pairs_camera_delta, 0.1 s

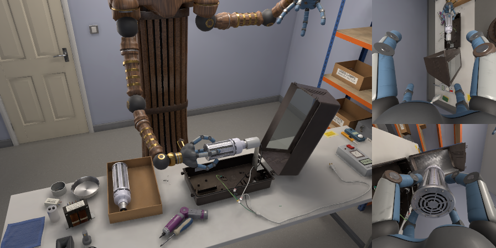R 145 139 1523, 95 -17 27, 27 -1 -96, 84, tips 0 -53 178, 50 1 178, 0 51 178, -54 1 178. L 593 -531 1510, -33 93 -15, -83 -20 53, 195, tips 0 110 179, 110 0 179, 0 -110 179, -110 0 179. Camera 1197, 1 -83 -55

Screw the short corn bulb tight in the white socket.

R: position x=-1 y=-1 z=+3 rotation rx=+22.5 ry=-4.5 rz=+6.1 grip=-15 thumb thumb_x=+0 thumb_y=+10 thumb_z=-3 index index_x=-14 index_y=-1 index_z=-4 middle middle_x=+0 middle_y=-16 middle_z=-4 ring ring_x=+17 ring_y=-2 ring_z=-4 | L: position x=+0 y=+0 z=+0
